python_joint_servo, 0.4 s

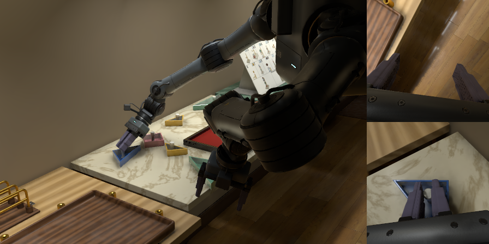R joints 38 48 -52 29 -34 34 -148, 580 -546 53, 67 38 -64, 49 -87 0, 17. L joints 76 57 -107 141 -52 -31 -131, 280 133 199, 15 -35 -93, -92 30 -26, 94. Torso joints 544. Base. Camera 401 1092 770, -4 -93 -36, -100 6 -4
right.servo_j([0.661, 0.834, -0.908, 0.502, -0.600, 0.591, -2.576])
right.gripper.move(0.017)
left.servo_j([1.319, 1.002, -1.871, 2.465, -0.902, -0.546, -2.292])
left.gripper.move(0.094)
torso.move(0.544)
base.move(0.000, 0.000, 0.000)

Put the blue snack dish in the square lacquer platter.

right.servo_j([0.539, 0.949, -0.747, 0.766, -0.625, 0.454, -2.517])
right.gripper.move(0.000)
